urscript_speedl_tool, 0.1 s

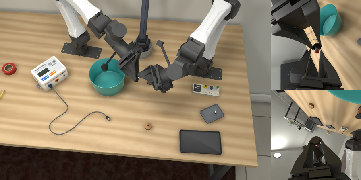R -18 1016 676, 66 45 -60, 32 55 77, 29. L 13 996 672, -82 57 -4, 54 80 25, 28. Camera 1188, -1 86 52, 100 1 0

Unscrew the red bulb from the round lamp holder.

speedl(in_tool([0.013, 0.004, 0.001, -0.33, 0.02, 0.08]), a=5) # right
rq_move(175) # right
speedl(in_tool([0.002, 0.006, 0.011, -0.01, 0.01, 1.95]), a=5) # left
rq_move(159) # left
